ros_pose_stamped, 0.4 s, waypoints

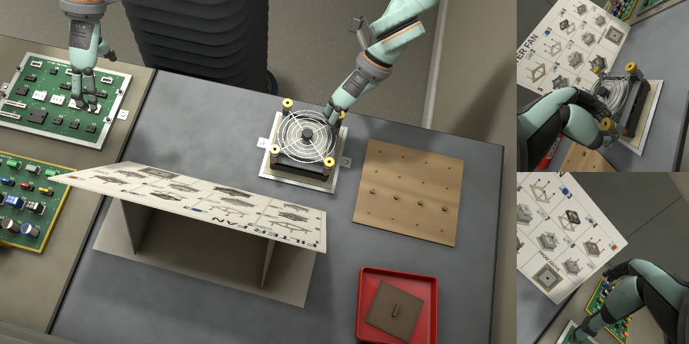R 462 15 244, 0 0 -100, 100 0 0, 81, tips 13 -10 103, 18 89 104, 3 90 105. L 335 415 95, -1 1 -100, -88 48 1, 20, tips 13 -23 104, 20 -55 105, 5 -56 105. Base. Camera 841 386 933, -38 -10 -92, -25 97 0
right_pose: {position: {x: 0.4621, y: 0.0153, z: 0.2444}, orientation: {x: -0.708, y: -0.706, z: 0.001, w: 0.000}}
right_gripper: {position: 0.0806}
right_thumb: {thumb_x: 0.0126, thumb_y: -0.0103, thumb_z: 0.1033}
right_index: {index_x: 0.0178, index_y: 0.0890, index_z: 0.1043}
right_middle: {middle_x: 0.0034, middle_y: 0.0896, middle_z: 0.1053}
left_pose: {position: {x: 0.3348, y: 0.4154, z: 0.0948}, orientation: {x: 0.511, y: -0.860, z: -0.006, w: 0.002}}
left_gripper: {position: 0.0204}
left_thumb: {thumb_x: 0.0129, thumb_y: -0.0227, thumb_z: 0.1040}
left_index: {index_x: 0.0203, index_y: -0.0551, index_z: 0.1047}
left_middle: {middle_x: 0.0047, middle_y: -0.0562, middle_z: 0.1050}
base: {forward: 0.0000, left: 0.0000, turn_left: 0.000}

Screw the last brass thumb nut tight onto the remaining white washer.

right_pose: {position: {x: 0.4619, y: 0.0156, z: 0.2445}, orientation: {x: -0.708, y: -0.706, z: 0.001, w: 0.000}}
left_pose: {position: {x: 0.3363, y: 0.4147, z: 0.0955}, orientation: {x: 0.806, y: -0.591, z: -0.003, w: 0.001}}
left_gripper: {position: 0.0210}
left_thumb: {thumb_x: 0.0127, thumb_y: -0.0232, thumb_z: 0.1043}
left_index: {index_x: 0.0203, index_y: -0.0561, index_z: 0.1047}
left_middle: {middle_x: 0.0056, middle_y: -0.0562, middle_z: 0.1050}
base: {forward: 0.0000, left: -0.0001, turn_left: 0.000}
